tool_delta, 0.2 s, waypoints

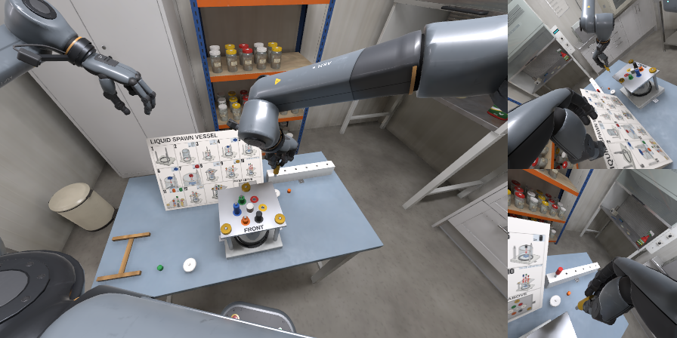R 71 397 383, 0 100 0, 71 0 70, 7, tips 17 34 123, 24 56 124, 6 59 125, -13 42 57. L -330 260 461, 0 100 0, -99 0 -17, 40, tips 16 -18 123, 26 -75 125, 6 -75 125, -13 -40 67. Base. Head 10 48. Camera 671, 0 74 67, 100 0 0

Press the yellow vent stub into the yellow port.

R481449481500499516493t504532485i499484492m500482491r500500501 L500500500500500500501t500501500i500500500m500500500r500500500 B500500500
